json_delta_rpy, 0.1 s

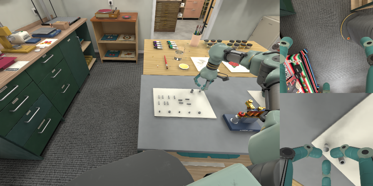R 515 -579 48, 0 0 -100, 0 100 0, 19, tips 0 -18 133, 15 8 133, -15 9 133. L 336 443 398, 0 0 -100, 0 -100 0, 142, tips 0 82 147, 71 -41 147, -71 -41 147. Base. Head -18 45. Camera 103 -26 565, 67 -22 -71, -31 -95 0

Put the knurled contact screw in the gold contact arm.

{}
